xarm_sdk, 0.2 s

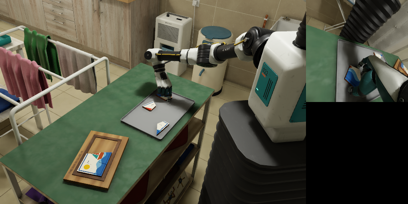R 236 -582 18, 1 0 -100, -27 96 0, 43, tips 15 7 124, 15 86 125, 7 43 74, -10 40 66, -22 39 59. Base. Camera 521 627 909, -14 -78 -60, -99 15 4
arm.set_servo_cartesian([235.8, -581.9, 18.3, 180.0, 0.4, -164.6])
arm.set_gripper_position(378)
arm.move_thumb(14.9, 7.2, 124.3)
arm.move_index(14.8, 86.4, 125.2)
arm.move_middle(6.6, 43.4, 74.2)
arm.move_ring(-10.2, 39.9, 66.3)
arm.move_little(-21.8, 38.9, 59.1)
base.move(0.0, 0.0, 0.0)

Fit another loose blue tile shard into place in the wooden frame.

arm.set_servo_cartesian([235.8, -582.0, 18.3, 180.0, 0.4, -164.6])
arm.set_gripper_position(313)
arm.move_thumb(14.9, 12.2, 124.3)
arm.move_index(14.8, 81.4, 125.2)
arm.move_middle(6.6, 43.4, 74.3)
arm.move_ring(-10.2, 39.9, 66.5)
arm.move_little(-21.3, 39.1, 58.8)
base.move(-0.1, 0.0, 0.0)
